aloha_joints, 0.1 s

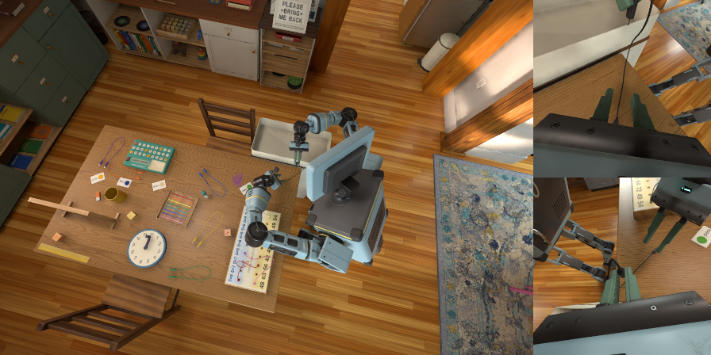R joints 109 64 -73 117 -53 77 -65, 395 -184 182, -29 64 -71, 91 42 0, 11. L joints 130 18 -112 94 -37 47 107, 438 -67 111, -36 -61 -71, -86 51 0, 32. Torso joints 331. Base. Camera 340 419 1417, 13 -32 -94, -89 -46 4
[2.277, 0.317, -1.955, 1.639, -0.647, 0.812, 1.865, 0.29, 1.900, 1.120, -1.271, 2.044, -0.918, 1.336, -1.136, 0.10, 0.331, 0.000, 0.000, 0.000]

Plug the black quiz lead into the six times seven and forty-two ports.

[2.387, 0.346, -2.084, 1.807, -0.695, 0.489, 2.145, 0.29, 1.896, 1.098, -1.274, 2.014, -0.926, 1.341, -1.143, 0.00, 0.331, 0.000, 0.000, 0.000]
